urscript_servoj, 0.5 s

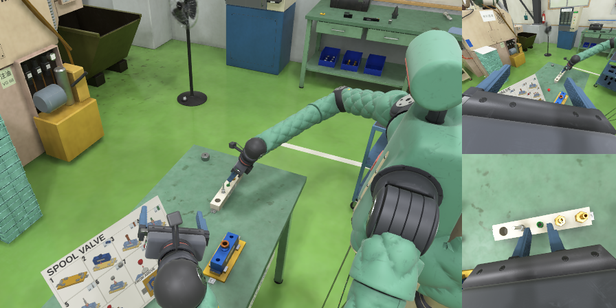R joints 52 54 -78 118 -145 71 67, 706 -222 90, 48 3 -87, 4 -100 -1, 32. L joints 3 46 41 131 -70 75 -38, 533 458 567, 59 -78 -19, -80 -54 -27, 110. Torso joints 827. Base. Camera 174 921 1169, 34 -72 -60, -90 -43 1
servoj([0.9049, 0.9362, -1.3547, 2.0627, -2.5361, 1.2318, 1.1778]) # right
rq_move(181) # right
servoj([0.0485, 0.8006, 0.7146, 2.2790, -1.2296, 1.3108, -0.6591]) # left
rq_move(0) # left
set_torso([0.827])
set_base([0.000, 0.000, 0.0000])

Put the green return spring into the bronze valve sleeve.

servoj([0.8783, 0.9005, -1.3600, 1.9839, -2.5628, 1.1850, 1.1615]) # right
set_base([0.000, 0.000, -0.0001])
